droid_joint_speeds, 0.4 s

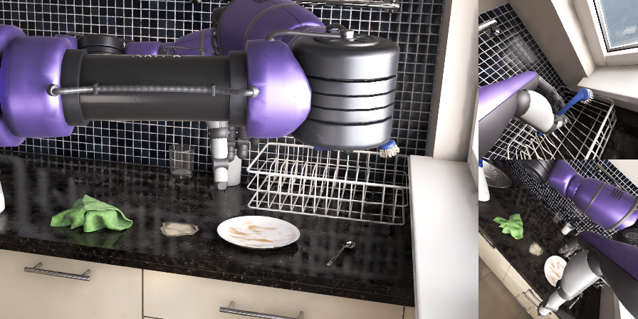R joints 94 36 -86 113 -100 58 -160, 666 -31 225, 1 0 -100, 50 87 0, 168, tips 26 -19 216, 37 182 218, 7 183 219, -22 184 213, -49 181 180. L joints 80 2 -63 47 24 -68 61, 1129 75 202, 24 -3 -97, -94 -25 -22, 12, tips 26 -58 217, 41 -95 219, 10 -98 219, -18 -75 98, -38 -73 89. Torso joints 507. Camera -12 -1170 614, 52 81 -27, 85 -53 4

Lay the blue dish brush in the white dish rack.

[0.00, 0.00, 0.00, 0.00, 0.00, 0.00, 0.00, 0.00, 0.000, 0.000, 0.000, 0.000, 0.000, 0.000, 0.000, 0.000, 0.000, 0.000, 0.000, 0.000, 0.000, 0.000, 0.000, 0.01, -0.05, -0.36, -0.23, 0.23, 0.22, 0.12, 1.00, 0.000, 0.000, 0.000, 0.000, 0.000, 0.000, 0.000, 0.000, 0.000, 0.000, 0.000, 0.000, 0.000, 0.000, 0.000, 0.002]
